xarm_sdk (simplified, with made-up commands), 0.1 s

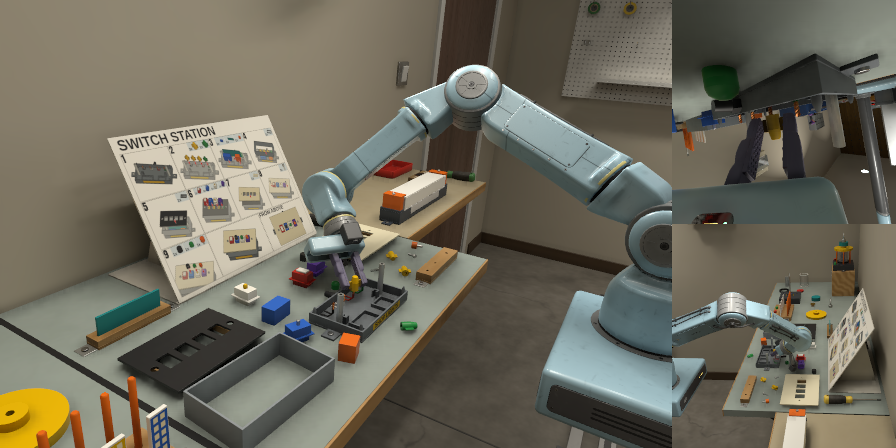R 506 197 41, -66 44 -61, -55 -84 0, 23. Camera 125 903 437, 49 -80 -34, -84 -54 5
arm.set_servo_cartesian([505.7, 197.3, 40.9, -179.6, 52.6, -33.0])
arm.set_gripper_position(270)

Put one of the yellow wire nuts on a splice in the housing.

arm.set_servo_cartesian([505.7, 197.2, 39.5, -179.6, 52.6, -33.0])
arm.set_gripper_position(0)
